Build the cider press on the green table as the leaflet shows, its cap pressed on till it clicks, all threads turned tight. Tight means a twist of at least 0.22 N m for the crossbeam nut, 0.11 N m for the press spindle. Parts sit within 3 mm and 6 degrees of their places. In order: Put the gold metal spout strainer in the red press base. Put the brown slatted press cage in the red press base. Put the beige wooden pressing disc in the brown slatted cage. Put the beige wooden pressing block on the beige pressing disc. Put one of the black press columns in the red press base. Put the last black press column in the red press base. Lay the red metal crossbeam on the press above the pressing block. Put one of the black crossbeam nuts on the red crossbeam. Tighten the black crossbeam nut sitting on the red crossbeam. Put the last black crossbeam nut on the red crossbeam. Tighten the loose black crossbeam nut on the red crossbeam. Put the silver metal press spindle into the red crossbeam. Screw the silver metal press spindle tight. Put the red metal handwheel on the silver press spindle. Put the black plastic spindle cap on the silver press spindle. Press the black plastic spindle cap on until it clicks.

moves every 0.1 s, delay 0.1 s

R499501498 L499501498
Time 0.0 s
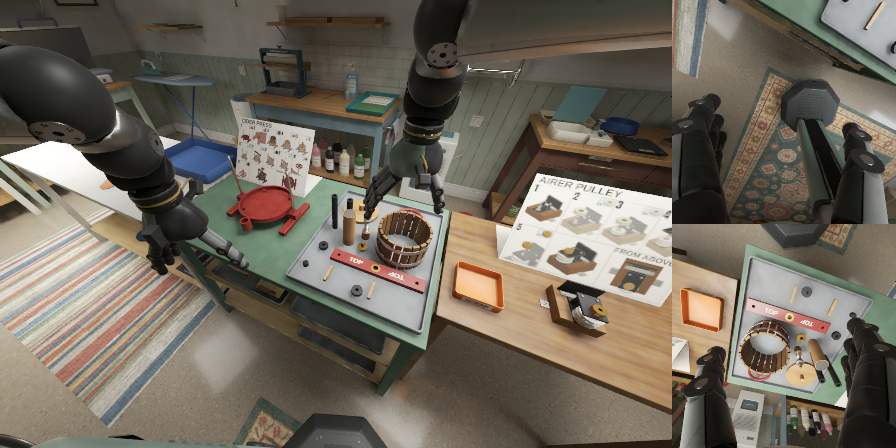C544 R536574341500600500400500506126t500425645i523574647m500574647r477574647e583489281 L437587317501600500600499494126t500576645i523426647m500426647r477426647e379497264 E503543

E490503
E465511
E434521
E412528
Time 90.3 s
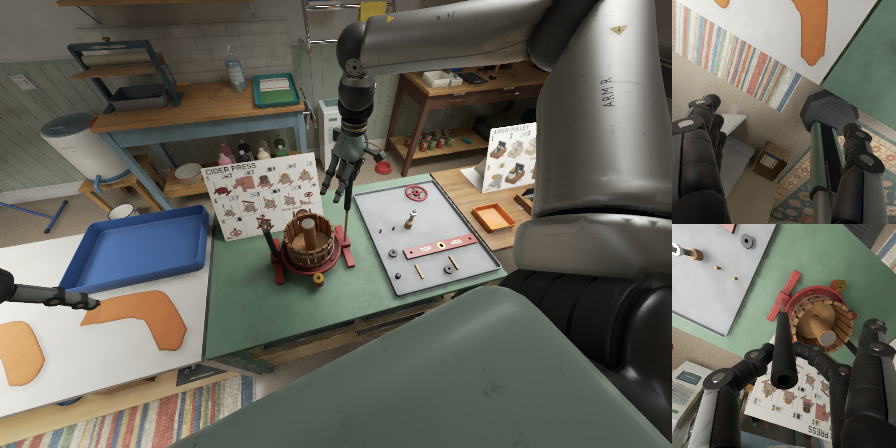C552 R513605372500600498436499423014t500483644i523587641m500515646r477587641e579512334 L383592272484598487577520560126t500576645i523426647m500426647r477426647e386490211 E476552

hold
hold
hold
R503501499
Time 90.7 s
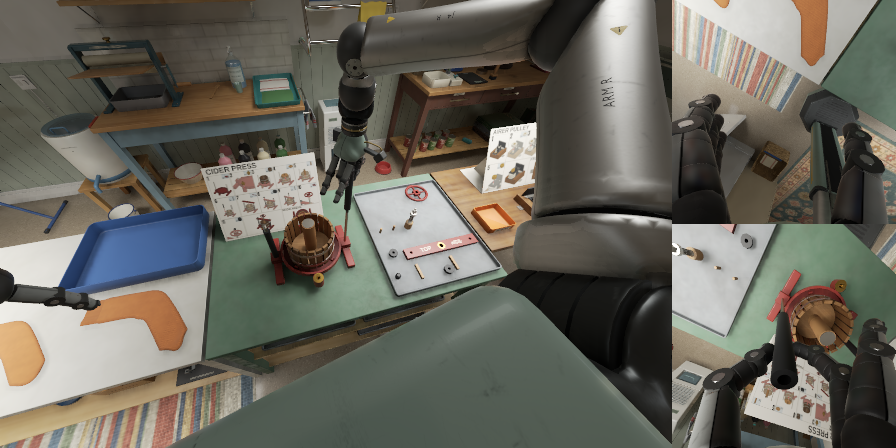C552 R513605372499600499436499423014t500483644i523587641m500515646r477587641e579512334 L383592272484598487577520560126t500576645i523426647m500426647r477426647e386490211 E476552

hold
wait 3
R503501499
R503502499
R503503499
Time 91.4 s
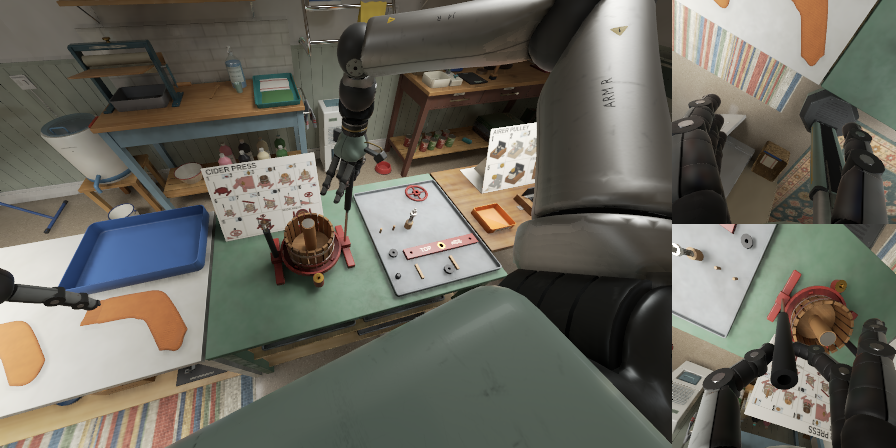C552 R513605372500600499436499423014t500483644i523587641m500515646r477587641e579512334 L383592272484598487577520560126t500576645i523426647m500426647r477426647e386490211 E476552

R503504500
R503504500
hold
hold
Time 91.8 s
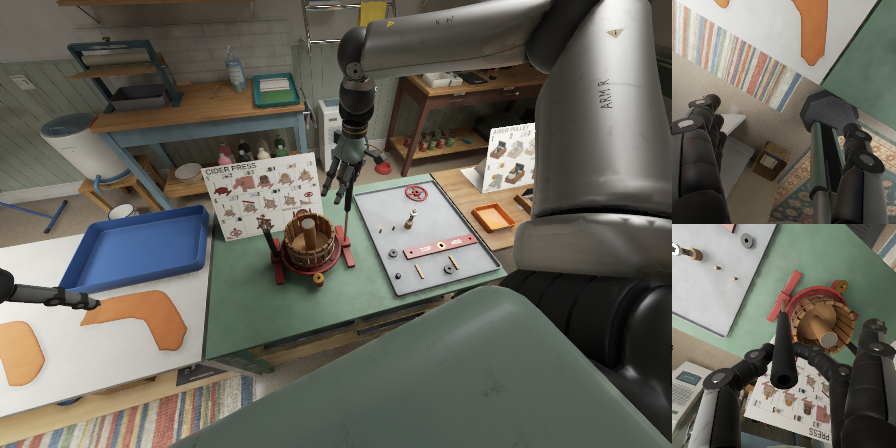C552 R513607373500600498436499423014t500483644i523587641m500515646r477587641e579513334 L383592272484598487577520560126t500576645i523426647m500426647r477426647e386490211 E476552

hold
R502509498
R502520499
R503533499
R503542500
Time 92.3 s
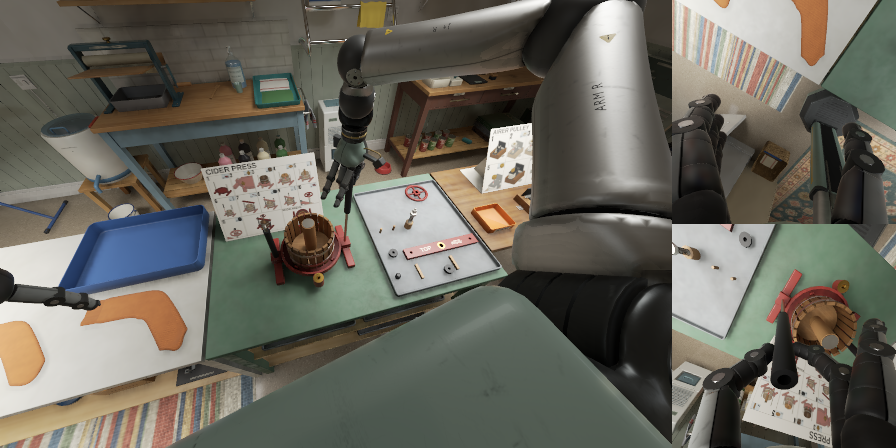C552 R513611373499600498436498423014t500483644i523587641m500515646r477587641e579515335 L383592272484598487577520560126t500576645i523426647m500426647r477426647e386490212 E476552

R503547500
R502547499e478532514
R503547499
R503547499501500500500
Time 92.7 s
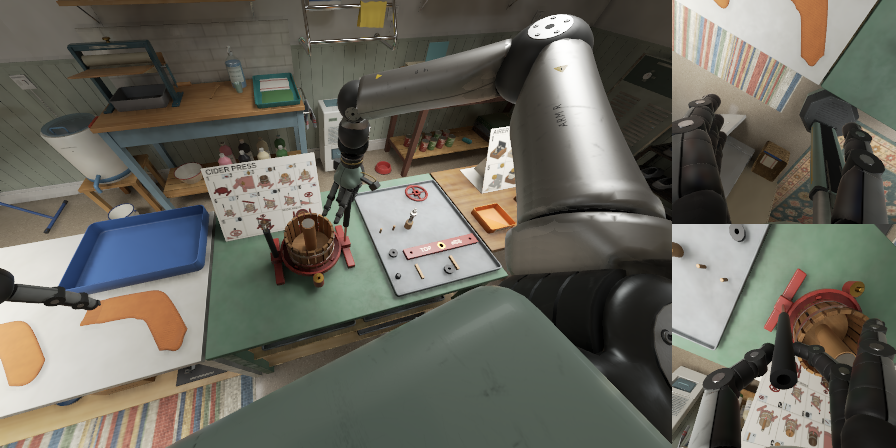C552 R513630372500600498436498423014t500483644i523587641m500515646r477587641e577526339 L383592272484598487577520560126t500576645i523426647m500426647r477426647e386490211 E476552

R502543500
R503538500
R503528500
R503517500t500515494i500501499m500476489r500501499
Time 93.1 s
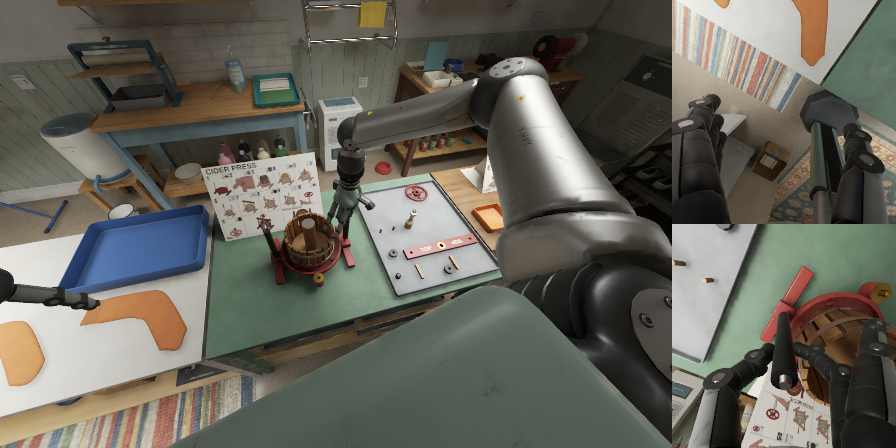C552 R513651372500600498436499423014t500483644i523587641m500515646r477587641e574539342 L383592272484598487577520560126t500576645i523426647m500426647r477426647e386490211 E476552

R503508500t500505498m500491497r500501500
Rt500499500i500501500m500500501
Ri500502499m500501500r500501499
Rt500499500
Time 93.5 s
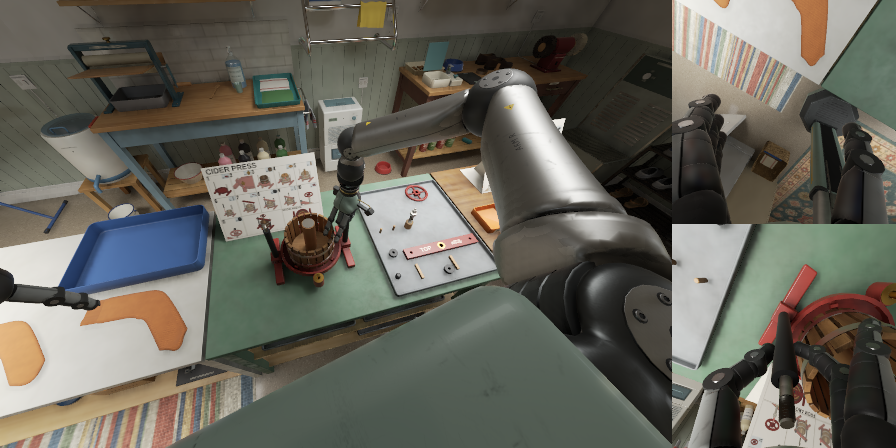C552 R513653373499600499436499423016t500482644i523585643m500517647r477587641e573540343 L383592272484598487577520560126t500576645i523426647m500426647r477426647e386490212 E476552

Rt500499500m500500499
Rt500497500m500501499
Rt500494500i500505497m500505499r500505497
Ri500507495m500506499r500510493
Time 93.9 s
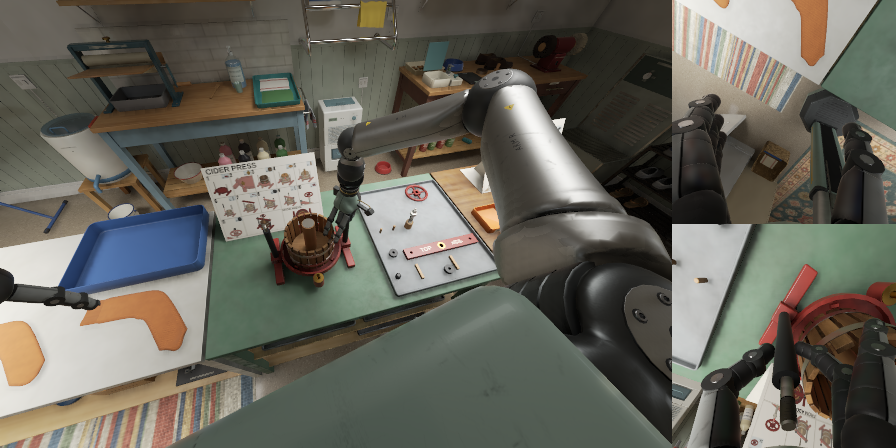C552 R513654373500600499436499423020t500481644i523587641m500519647r477587641e573540342 L383592272484598487577521560126t500576645i523426647m500426647r477426647e386490211 E476552

Ri500511491m500504500r500510492
Ri500509493r500506495
Rm500500501
Rr500504496
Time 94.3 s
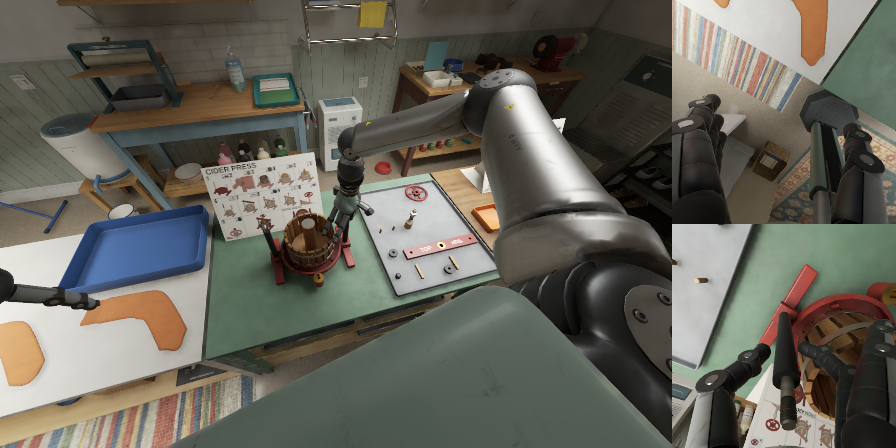C552 R513653373500600499436499423030t500476644i523594636m500524646r477595636e573540343 L383592272484598487577521560126t500576645i523426647m500426647r477426647e386490211 E476552

hold
Ri500504497
R503499499t500497501m500502500r500505496
R502489499i500504497
R502476499t500497500i500504496e485488501
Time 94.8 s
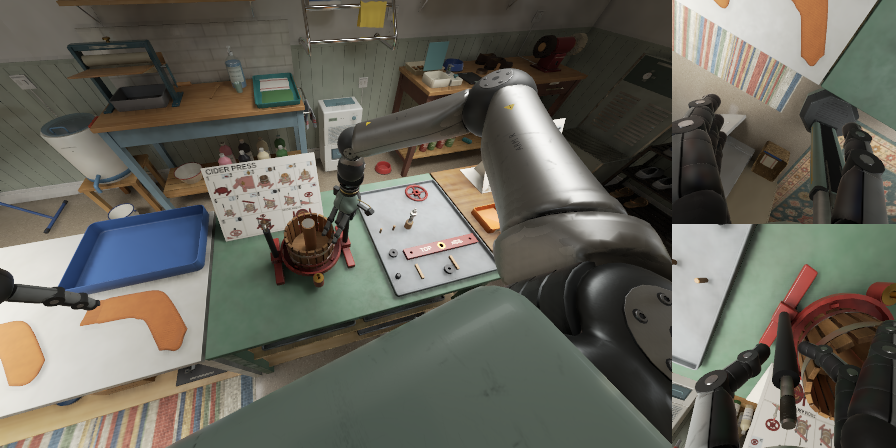C552 R513653373500600499436499423030t500475645i523598634m500524647r477595636e574540342 L383592272484598487577520560126t500576645i523426647m500426647r477426647e386490211 E476552

R502466498t500498500i500504496r500504497e488480499
R503462498m500501500r500504496
R503466499r500504496
R503473499
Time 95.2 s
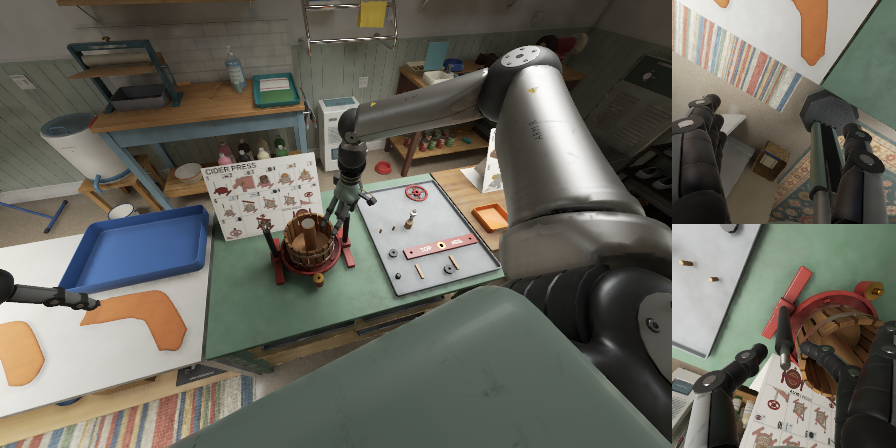C552 R513639372499600499437499423035t500473645i523599633m500525647r477599632e577532341 L383592272485598487577520560126t500576645i523426647m500426647r477426647e386490211 E476552

R502487499
R502497500
hold
hold
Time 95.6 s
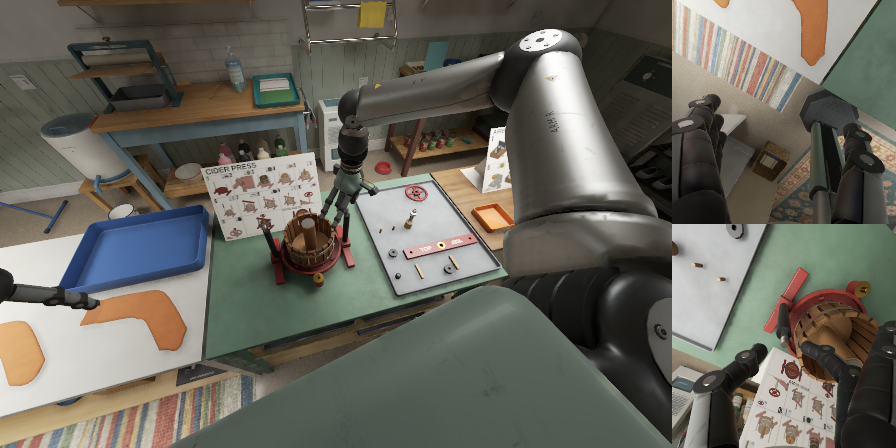C552 R513632373500600499436499423036t500472645i523599633m500526647r477602629e578528340 L383592272484598487577520560126t500576645i523426647m500426647r477426647e386490212 E476552

Ri500502498
Rt500493502i500499501m500507502r500496503
Rt500477505i500491507m500522504r500488510
Rt500462502i500482510m500533502r500478514
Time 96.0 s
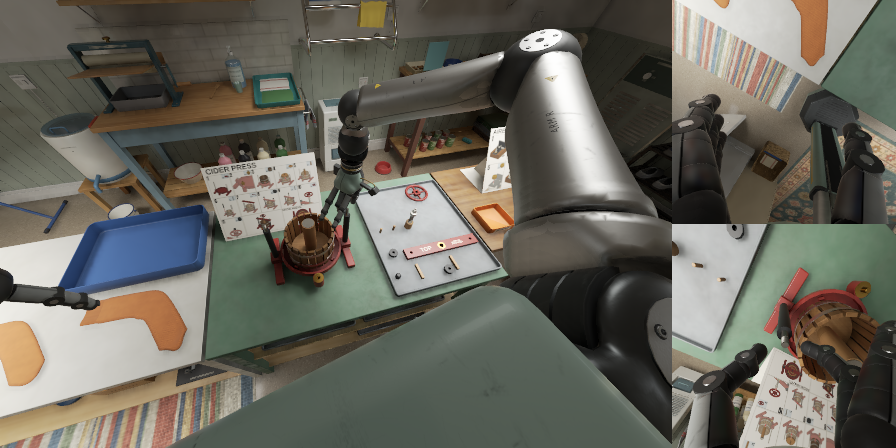C552 R513632373500600499436499423038t500471645i523597634m500527647r477601630e578528340 L383592272484598487577520560126t500576645i523426647m500426647r477426647e386490211 E476552

Rt500462499i500483510m500539498r500476514
Rt500470496i500486507m500528496
Ri500492503m500516496
Rt500491497m500506498
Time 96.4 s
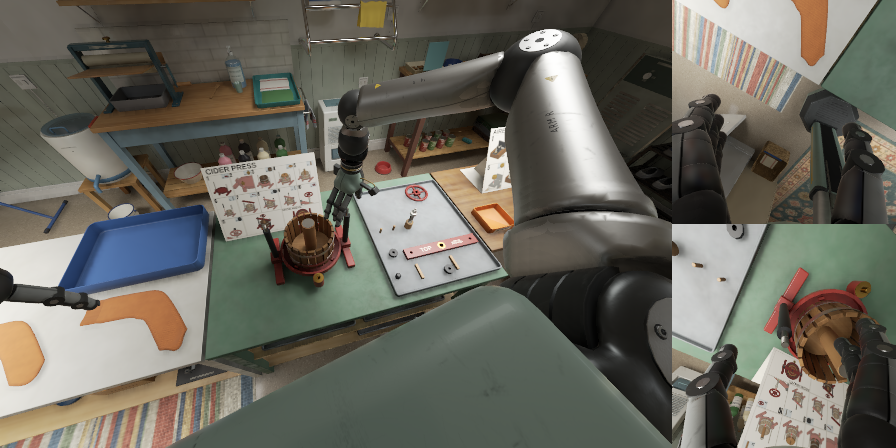C552 R513632373500600499436499423117t500433648i523580645m500568649r477578645e578528340 L383592272484598487577520560126t500576645i523426647m500426647r477426647e386490211 E476552

Ri500497501
R504499498500501500500t500500499i500497501m500499500r500497501
R513493495500504500500t500504499i500494500m500494500r500494500
R524487492500509500500t500507499i500491500m500491500r500491500
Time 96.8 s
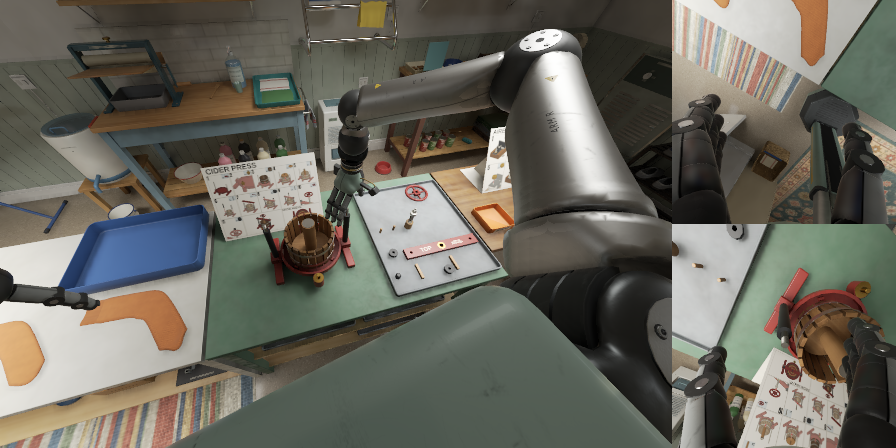C552 R513632372500600499436499423126t500426645i523574647m500573647r477574646e578528339 L383592272484598487577520560126t500576645i523426647m500426647r477426647e386490211 E476552

R537487488500514500500t500510500i500490500m500490500r500490500
R546490485500519500500t500510500i500490500m500490500r500490500
R549494486500522500500t500509500i500490500m500490500r500490500e528501489
R549499488500524500500t500507500i500489500m500489500r500489500e525503489
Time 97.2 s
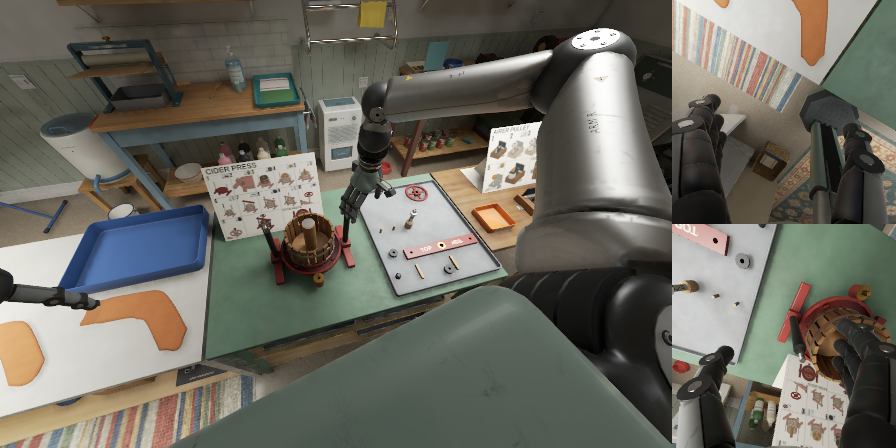C552 R527626368500600499422499438108t500436645i523562647m500561647r477562647e593527334 L383592272485598487577520560126t500576645i523426647m500426647r477426647e386490211 E476552

R543507491499523500500t500506500i500489500m500489500r500489500e518507492
R539515494499524500500t500506500i500489500m500489500r500489500
R541525495500528499500t500507500i500489500m500489500r500489500
R546532496500533499500t500508499i500489500m500490500r500489500
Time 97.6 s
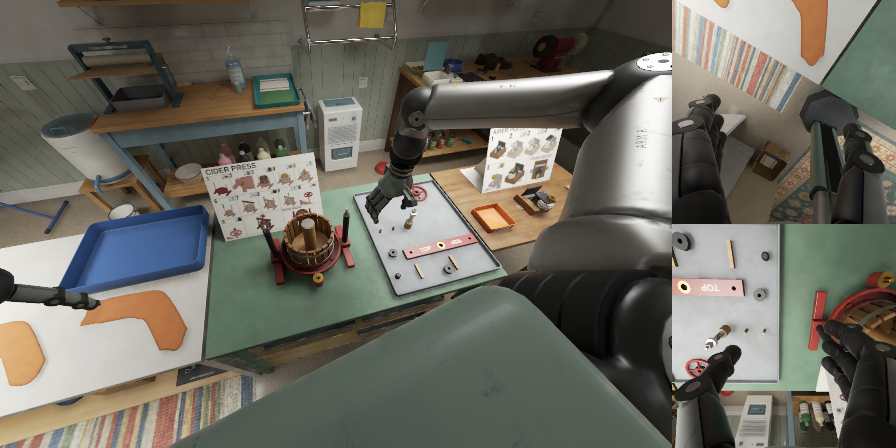C552 R545629364499600499405499470087t500443646i523549647m500548647r477549647e609532326 L383592272485598487577520560126t500576645i523426647m500426647r477426647e385491212 E476552

R549535497500537500500t500509499i500496500m500496500r500495500
R549536499501538500500t500510500i500496500m500496500r500496500
R548536501501537500500t500510500e508520494
R547535503500537500500t500501500r500498500e506519496
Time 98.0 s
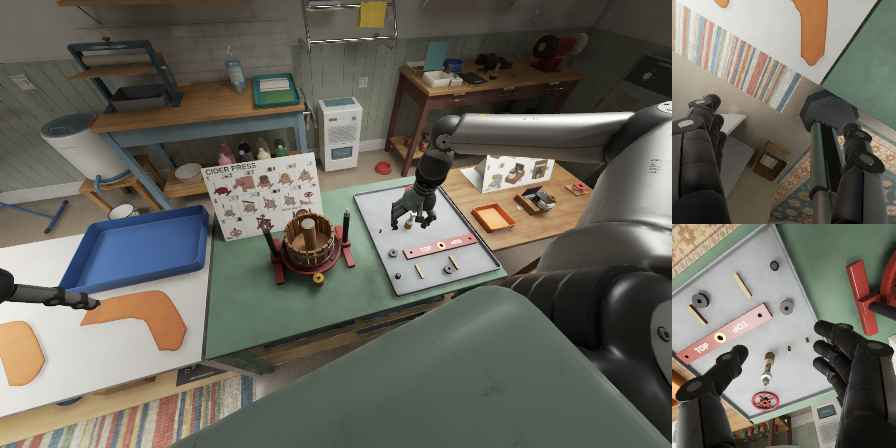C552 R565644363500600500403500524070t500452645i523540647m500540647r477540647e621542317 L383592272485598487577520560126t500576645i523426647m500426647r477426647e385491212 E476552

R547535504500536500500t500507499i500494499m500494499r500493499
R546535506500534500500t500502500i500499500m500499500r500499500
R548536508500533500500r500499500
R547535510501530500500t500502500i500502500m500502500r500502500
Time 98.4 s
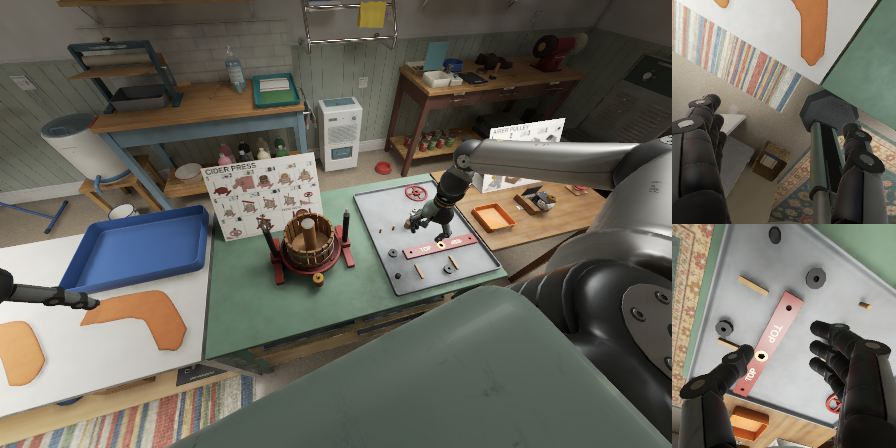C552 R586659365500600499431500572060t500458645i523536646m500536646r477536646e626550311 L382592272485598487577520560126t500576645i523426647m500426647r477426647e385491212 E476552

R545534511501527500500
R543532511501523500500m500501500
R535526510501516500500r500501500
R525519507500510500500
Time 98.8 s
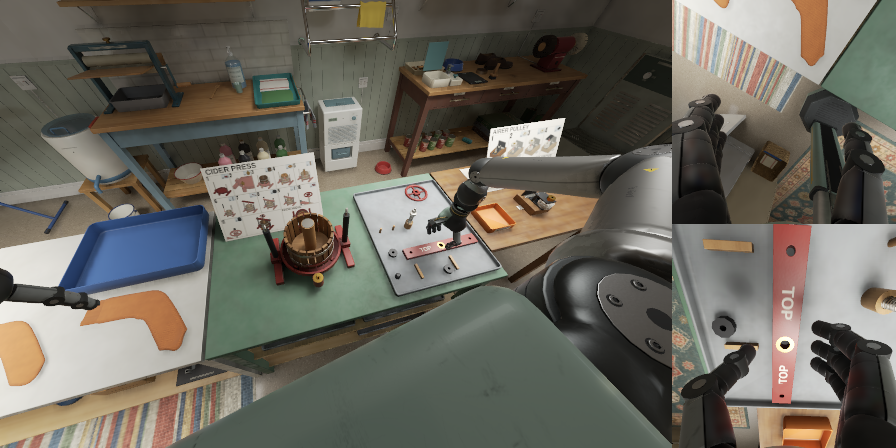C552 R605674370500600500466500594060t500460645i523538647m500537647r477537646e625554313 L382592272484598487577520560126t500576645i523426647m500426647r477426647e385491212 E476552

R512510503
R505504500
R501501499501500500500
hold
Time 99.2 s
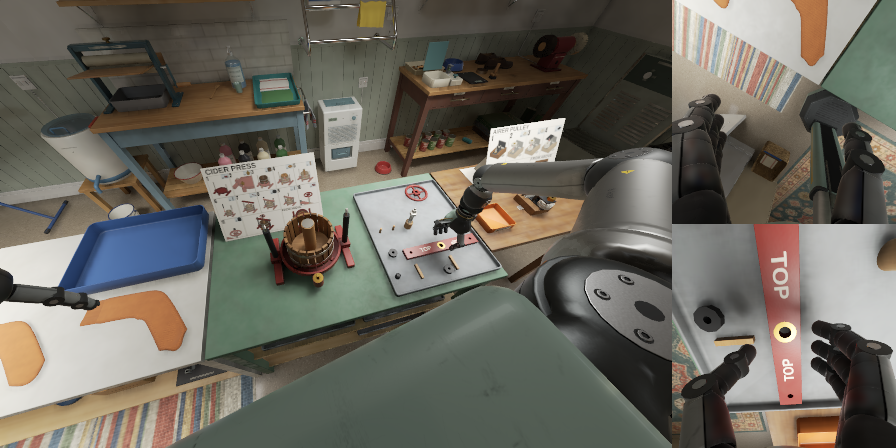C553 R612679372500600499475500597060t500460645i523538647m500538647r477538646e623557315 L382592272485598487577520560126t500576645i523426647m500426647r477426647e385491211 E476552

hold
R502501500
hold
R501502500
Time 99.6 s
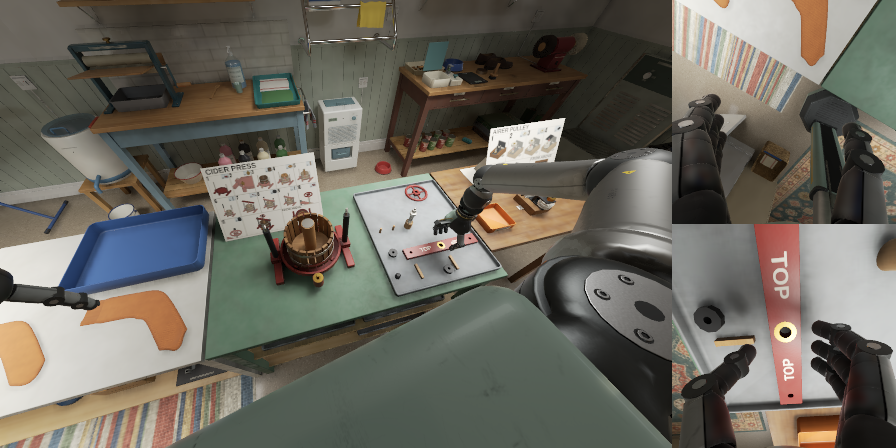C552 R612679372500600500475500597060t500460645i523538647m500538647r477538646e623557314 L382592272484598487577520560126t500576645i523426647m500426647r477426647e385491212 E476552

R500502500
hold
R501501500
hold
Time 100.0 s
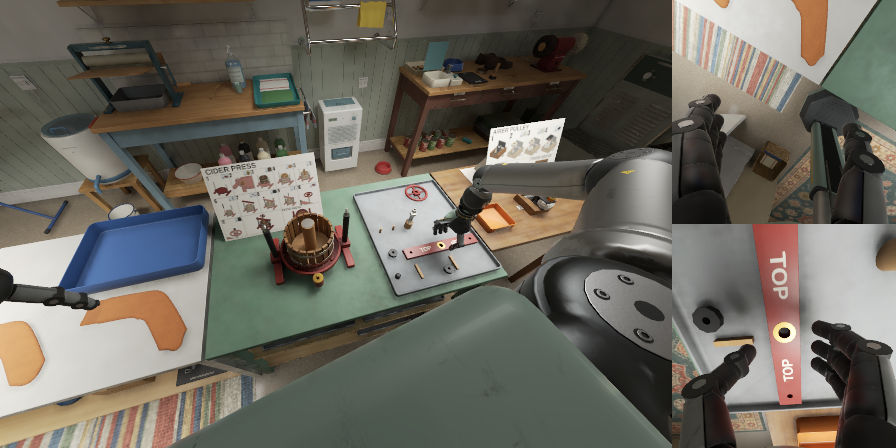C552 R612679372500600500475500597060t500460645i523538647m500538647r477538646e623557315 L382592272484598487577520560126t500576645i523426647m500426647r477426647e385491212 E476552

hold
R501511500
R500521500
R500524500
R501522500t500502500i500498500m500498500r500498500
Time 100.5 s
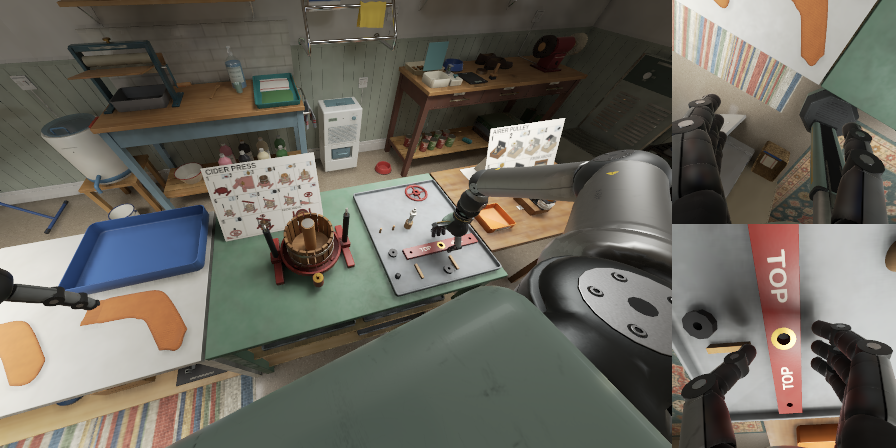C552 R611684372500600500475500597060t500460645i523538647m500538647r477538646e621559317 L382592272485598487577520560126t500576645i523426647m500426647r477426647e385491212 E476552

R502518499t500503500i500499500m500499500r500499500
R502514499t500512498i500494499m500494499r500494499
R501508500t500502500i500498500m500498500r500498500
R501503499t500508499i500495500m500495500r500495500
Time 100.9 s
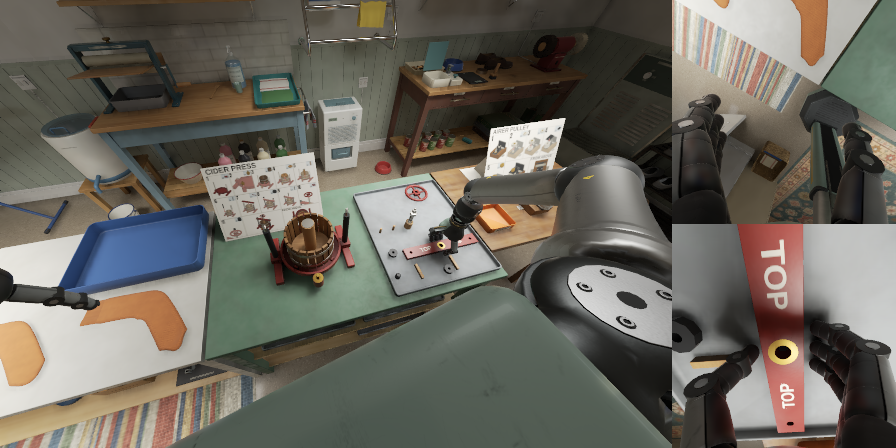C552 R611691372500600500475500597052t500465644i523535646m500535646r477535646e618563319 L382592272484598487577520560126t500576645i523426647m500426647r477426647e385491211 E476552

Rt500517496i500490499m500489499r500490499
Rt500527491i500484497m500483497r500484497
R502502499t500525492i500486497m500485497
R502499499t500524492i500485497m500485497r500484497
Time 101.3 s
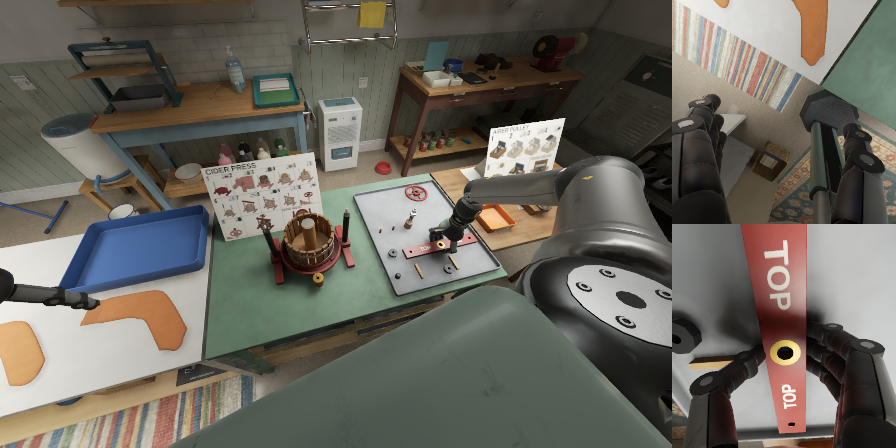C552 R611691372500600501475499597039t500473643i523529646m500529646r477529646e618563319 L382592272485598487577520560126t500576645i523426647m500426647r477426647e385491212 E476552

R502493499
R501484500i500485497
R500479500t500524491
R501477499
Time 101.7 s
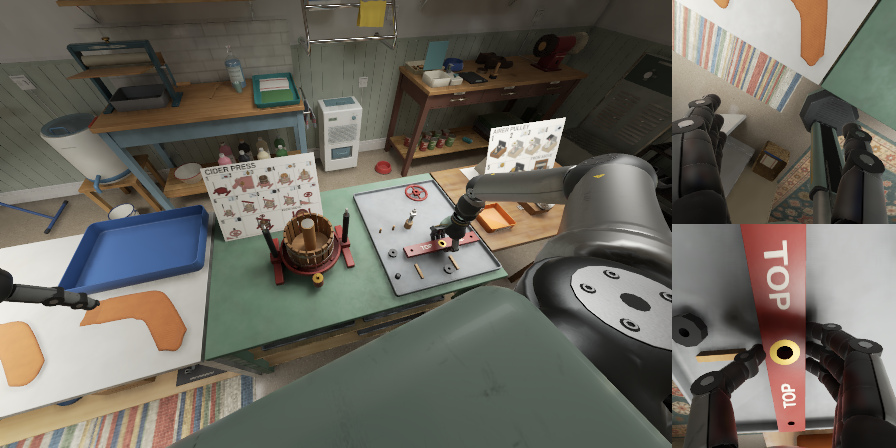C553 R611685372500600500475500597038t500472644i523528646m500528646r477528646e620560317 L382592272484598487577521560126t500576645i523426647m500426647r477426647e385491211 E476552

R501483498
hold
R501499500
hold
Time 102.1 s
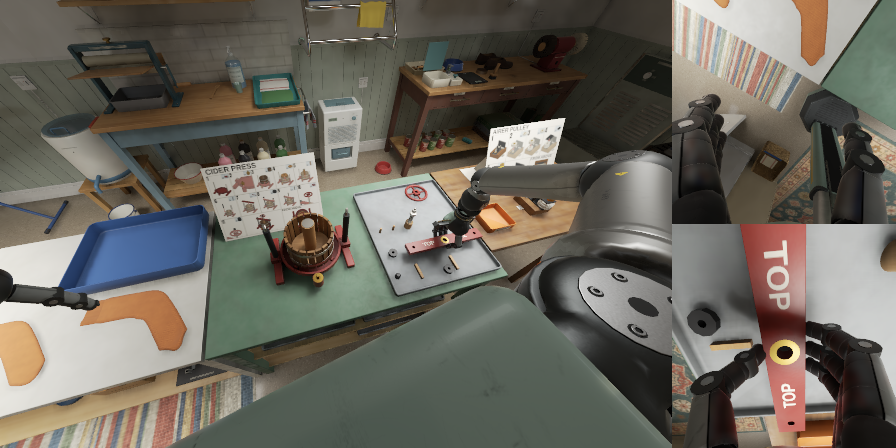C552 R611681372500600500475500597038t500472644i523528646m500528646r477528646e622558315 L382592272484598487577520560126t500576645i523426647m500426647r477426647e385491211 E476552

hold
R494487498500494500500
R485473497500487500500
R477460497500479500500
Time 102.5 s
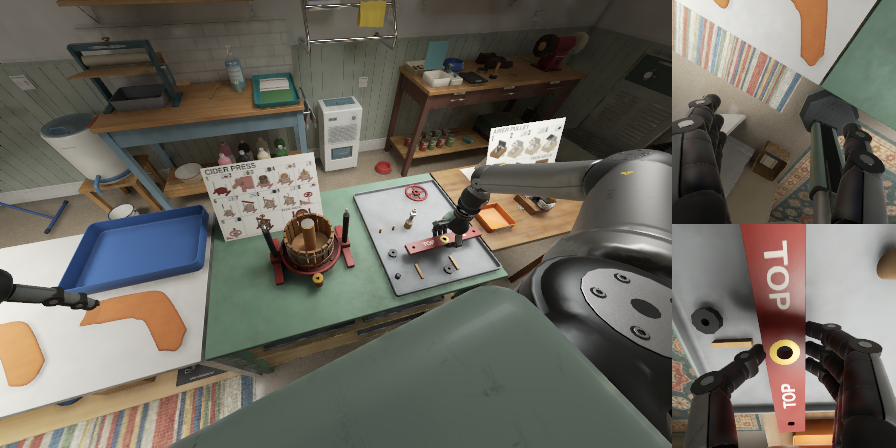C553 R609678371500600500469500595038t500472644i523528646m500528646r477528646e623557314 L382592272484598487577521560126t500576645i523426647m500426647r477426647e385491211 E476552

R473454495500472500500
R468452495500466500500
R465455495500462500500e493486509 Le497503509
R462460495500460500500e489486514
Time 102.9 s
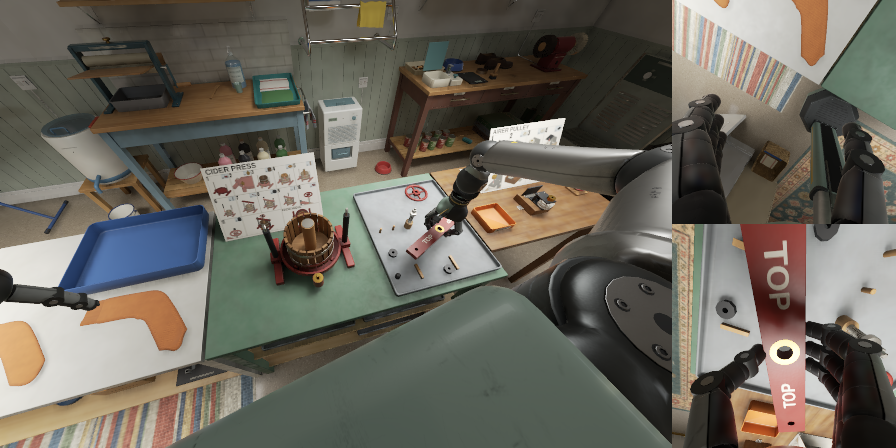C552 R596658370500600501430500572038t500472644i523528646m500528646r477528646e628552310 L382592272484598487577520560126t500576645i523426647m500426647r477426647e385491211 E476552

R460465494499459500500e484488520
R459469494499458500500e479489524
R459472494500459500500e478487525
R460473494500459500500e475486527
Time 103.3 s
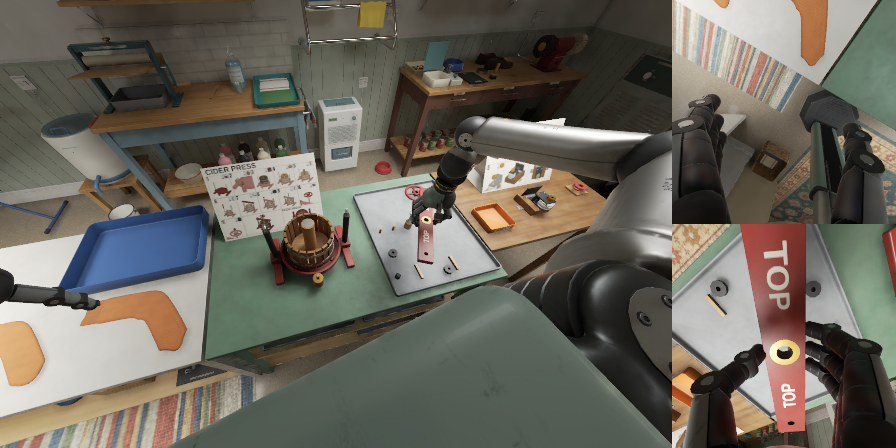C553 R578643368500600501401500517038t500472644i523528646m500528646r477528646e626547312 L382592272484598487577521560126t500576645i523426647m500426647r477426647e385491211 E476552

R461473494499459500500e473484528
R462475494499460501500e470483528
R461476495500460501500e465478529
R458479494500460500500e459474531
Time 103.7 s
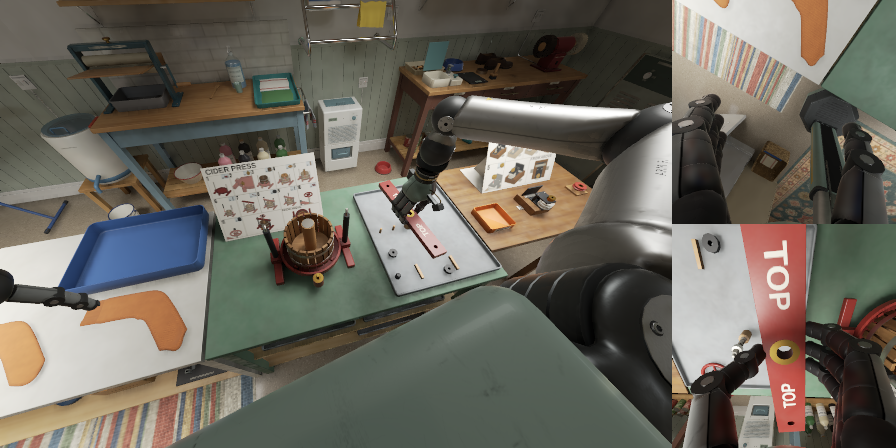C553 R559632366499600500410499456038t500472644i523528646m500528646r477528646e620542318 L382592272484598487577521560126t500576645i523426647m500426647r477426647e385491211 E476552

R455484493500460500500e456477531
R451490493500459500500e450481532
R449496493500460500500e444485532
R447499492500460500500e439487530
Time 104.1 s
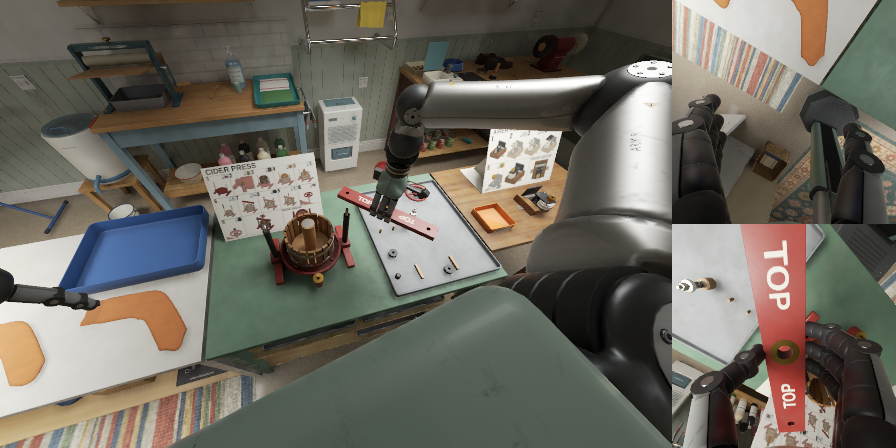C552 R538627363500600500453500411038t500472644i523528646m500528646r477528646e607534328 L382592272484598487577521560126t500576645i523426647m500426647r477426647e385491211 E476552

R445500492500462501500e435489527
R444500492500465501500e431492524
R447500492500470500500e433494519
R458500493500478501500e441496513
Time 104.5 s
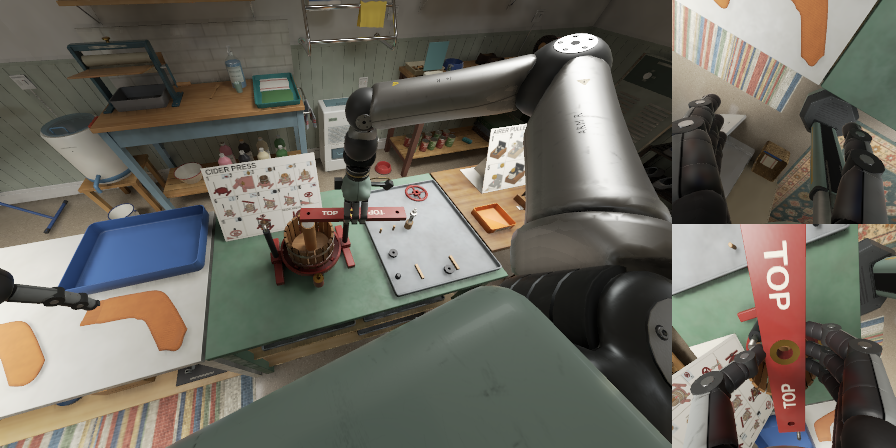C553 R513627360500600499508499400038t500472644i523528646m500528646r477528646e586529337 L383592272484598487577521560126t500576645i523426647m500426647r477426647e386490211 E476552

R471499495500487501500
R487499497500494501500
R499499498
hold
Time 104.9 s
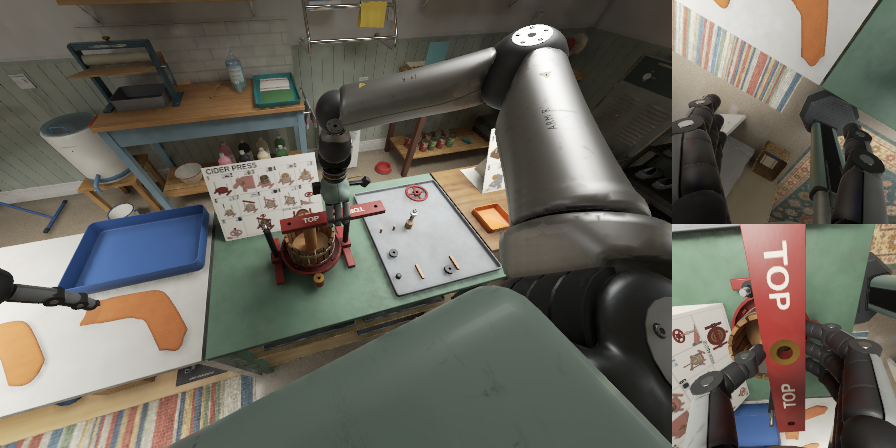C553 R502627358500600499526499403038t500472644i523528646m500528646r477528646e574527340 L383592272485598487577520560126t500576645i523426647m500426647r477426647e386490211 E476552

hold
hold
hold
R502498499
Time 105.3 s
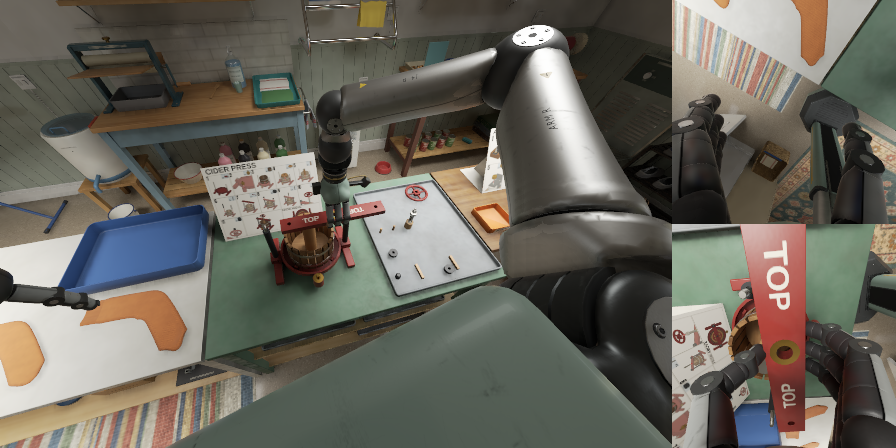C553 R502627358499600499526499403038t500472644i523528646m500528646r477528646e573527340 L383592272484598487577521560126t500576645i523426647m500426647r477426647e386490211 E476552

hold
R503498499
hold
hold
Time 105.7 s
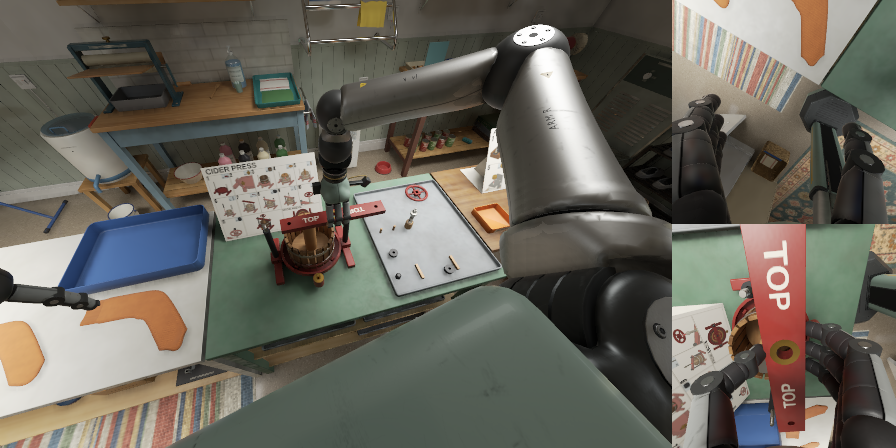C553 R502627358499600499526499403038t500472644i523528646m500528646r477528646e574527340 L383592272484598487577520560126t500576645i523426647m500426647r477426647e386490211 E476552

hold
R491499501
R480500504
R475500505500500499500
R475500505
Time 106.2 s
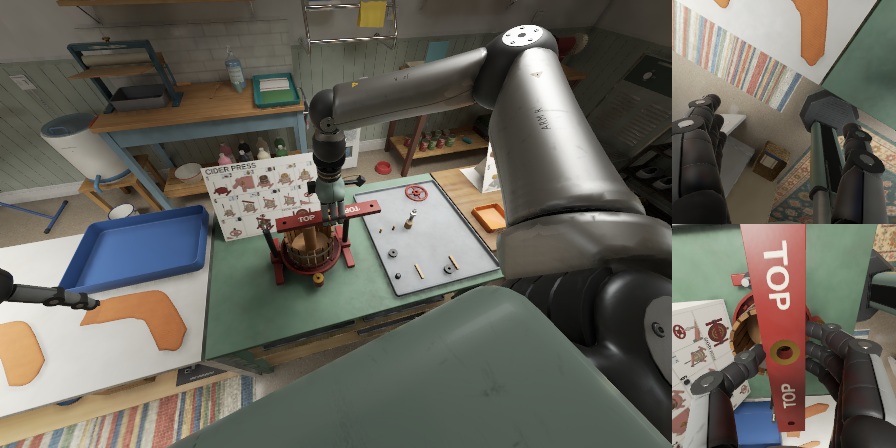C553 R497627359499600499526499403038t500472644i523528646m500528646r477528646e568527341 L383592272484598487577521560126t500576645i523426647m500426647r477426647e386490211 E476552

R476500505
R478500505
R480501504
R484503503
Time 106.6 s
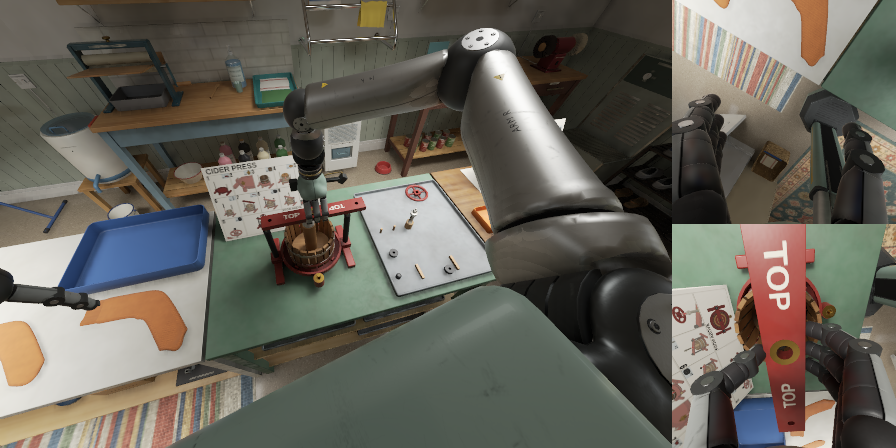C553 R486628362501600499526499403038t500472644i523528646m500528646r477528646e557528342 L383592272484598487577521560126t500576645i523426647m500426647r477426647e386490211 E476552

R492506501
R499507500
R503504500
hold
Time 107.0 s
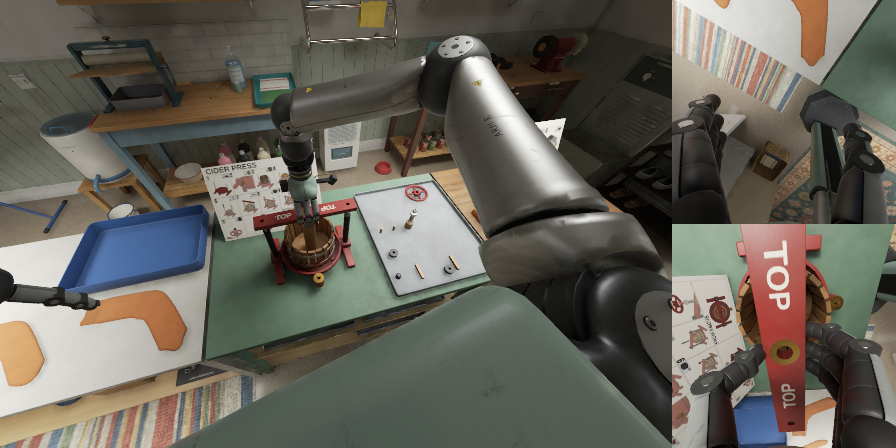C553 R480631363500600499526499403038t500472644i523528646m500528646r477528646e551530342 L383592272484598487577521560126t500576645i523426647m500426647r477426647e386490211 E476552

R503499498
hold
hold
R503499499
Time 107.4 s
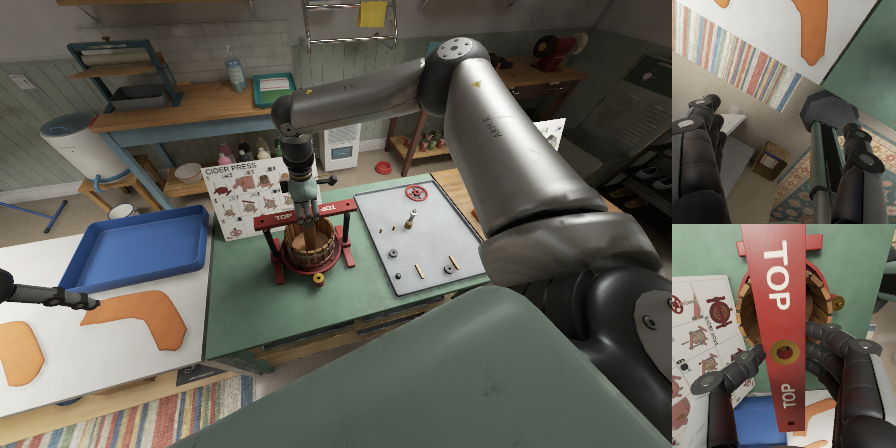C553 R480631363500600499526499403038t500472644i523528646m500528646r477528646e551531342 L383592272484598487577521560126t500576645i523426647m500426647r477426647e386490211 E476552

R504499499499501500500
hold
R503499499500500500500
hold
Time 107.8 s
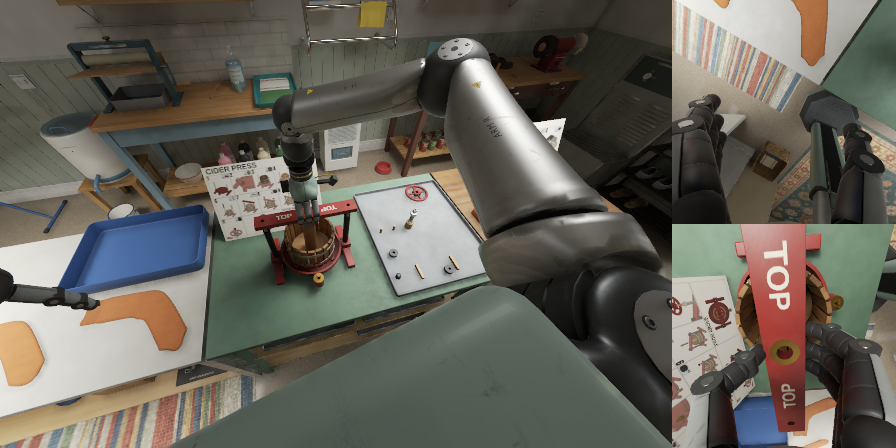C553 R481631364500600498525498403038t500472644i523528646m500528646r477528646e551531342 L383592272484598487577521560126t500576645i523426647m500426647r477426647e386490211 E476552

hold
R503501498
R503503498
R503503499
R502502499
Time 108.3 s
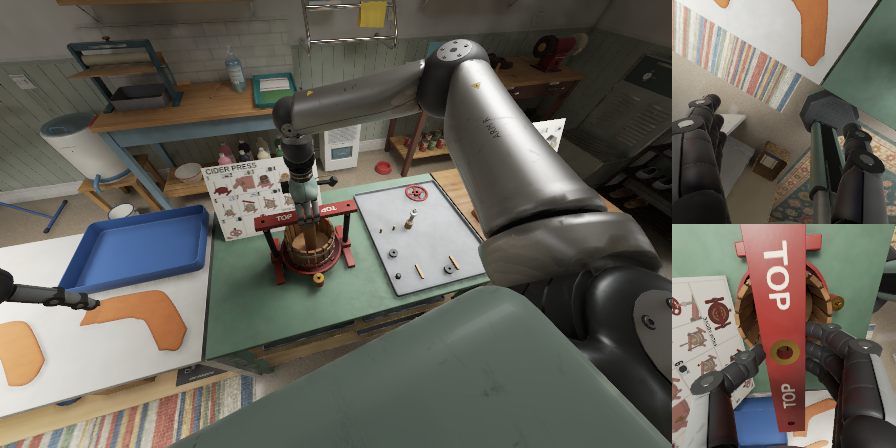C553 R481632363500600498525498403038t500472644i523528646m500528646r477528646e551531342 L383592272484598487577521560126t500576645i523426647m500426647r477426647e386490211 E476552

R502501498
hold
hold
R503499499
